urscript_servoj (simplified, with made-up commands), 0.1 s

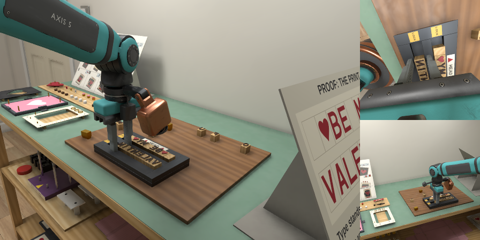R joints -1 5 106 0 68 109, 693 7 44, 0 0 -100, 95 -32 0, 33. Camera 192 -351 351, 86 34 -37, 38 -92 3
servoj([-0.0106, 0.0958, 1.8468, 0.0009, 1.1935, 1.9108])
rq_move(179)

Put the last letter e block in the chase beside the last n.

servoj([-0.0117, 0.0913, 1.8222, 0.0009, 1.2235, 1.9033])
rq_move(167)
